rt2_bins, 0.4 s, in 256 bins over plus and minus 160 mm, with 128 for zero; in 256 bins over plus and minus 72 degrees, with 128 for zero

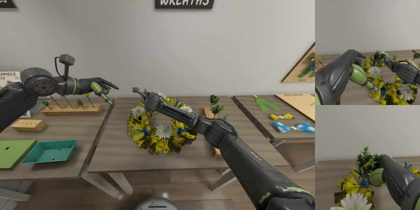R 636 70 99, 36 42 -83, 89 -43 16, 0, tips 21 42 123, 19 56 124, 6 44 75, -10 40 66, -22 39 60. L 492 197 267, 6 -70 -71, -100 -9 0, 72, tips 15 12 123, 15 -105 124, 6 -43 75, -10 -40 66, -21 -39 59. Base. Camera 108 2 544, 75 0 -66, 0 -100 0

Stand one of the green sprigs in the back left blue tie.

0 128 128 120 128 128 128 255 128 128 128 128 128 128 128 128 128 128 128 128 128 128 128 128 128 128 128 128 128 64 128 128 128 128 128 128 128 128 128 128 128 128 128 128 128 128 128 128
